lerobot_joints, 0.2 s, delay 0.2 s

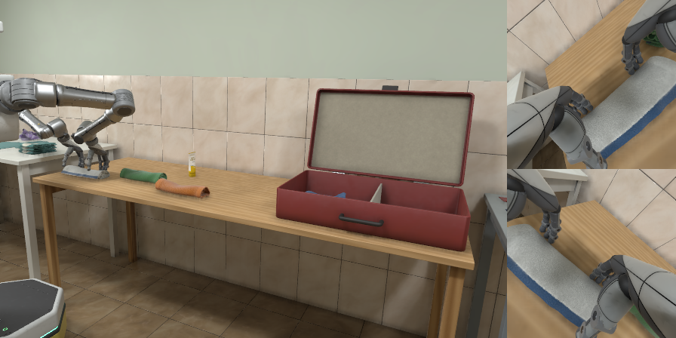R joints 76 48 -107 123 35 -62 105, 535 -92 54, -21 0 -98, 97 13 -21, 91, tips 10 -3 134, 25 104 136, 7 104 135, -11 105 131. L joints 69 46 -98 122 36 -69 101, 533 75 55, -21 1 -98, -97 11 21, 91, tips 10 3 134, 24 -104 136, 7 -105 135, -12 -105 131. Torso joints 742. Base. Camera -894 -1730 518, 88 42 -22, 43 -90 3
{"right_j1.pos": 76.0, "right_j2.pos": 48.1, "right_j3.pos": -106.9, "right_j4.pos": 122.9, "right_j5.pos": 35.2, "right_j6.pos": -62.0, "right_j7.pos": 104.7, "right_grip.pos": 88, "right_thumb_x.pos": 9.9, "right_thumb_y.pos": -2.8, "right_thumb_z.pos": 133.9, "right_index_x.pos": 25.2, "right_index_y.pos": 104.4, "right_index_z.pos": 135.7, "right_middle_x.pos": 6.5, "right_middle_y.pos": 104.3, "right_middle_z.pos": 135.1, "right_ring_x.pos": -11.4, "right_ring_y.pos": 105.1, "right_ring_z.pos": 131.1, "left_j1.pos": 69.4, "left_j2.pos": 45.9, "left_j3.pos": -98.0, "left_j4.pos": 122.5, "left_j5.pos": 35.9, "left_j6.pos": -69.5, "left_j7.pos": 100.5, "left_grip.pos": 88, "left_thumb_x.pos": 9.8, "left_thumb_y.pos": 2.7, "left_thumb_z.pos": 134.1, "left_index_x.pos": 24.5, "left_index_y.pos": -104.3, "left_index_z.pos": 135.8, "left_middle_x.pos": 6.7, "left_middle_y.pos": -104.7, "left_middle_z.pos": 135.4, "left_ring_x.pos": -11.6, "left_ring_y.pos": -104.7, "left_ring_z.pos": 131.4, "t1.pos": 741.7, "forward.pos": 0.0, "left.pos": 0.0, "turn_left.pos": 0.0}

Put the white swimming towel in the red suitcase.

{"right_j1.pos": 73.0, "right_j2.pos": 46.7, "right_j3.pos": -107.2, "right_j4.pos": 120.2, "right_j5.pos": 32.2, "right_j6.pos": -61.3, "right_j7.pos": 104.8, "right_grip.pos": 87, "right_thumb_x.pos": 9.5, "right_thumb_y.pos": -2.6, "right_thumb_z.pos": 133.9, "right_index_x.pos": 25.2, "right_index_y.pos": 104.3, "right_index_z.pos": 135.7, "right_middle_x.pos": 6.5, "right_middle_y.pos": 104.5, "right_middle_z.pos": 135.1, "right_ring_x.pos": -11.4, "right_ring_y.pos": 105.2, "right_ring_z.pos": 131.1, "left_j1.pos": 66.8, "left_j2.pos": 44.6, "left_j3.pos": -98.6, "left_j4.pos": 119.7, "left_j5.pos": 33.1, "left_j6.pos": -68.1, "left_j7.pos": 100.3, "left_grip.pos": 88, "left_thumb_x.pos": 9.5, "left_thumb_y.pos": 2.5, "left_thumb_z.pos": 134.1, "left_index_x.pos": 24.4, "left_index_y.pos": -104.4, "left_index_z.pos": 135.7, "left_middle_x.pos": 6.7, "left_middle_y.pos": -104.9, "left_middle_z.pos": 135.4, "left_ring_x.pos": -11.6, "left_ring_y.pos": -104.9, "left_ring_z.pos": 131.4, "t1.pos": 741.7, "forward.pos": 0.0, "left.pos": 0.0, "turn_left.pos": 0.0}
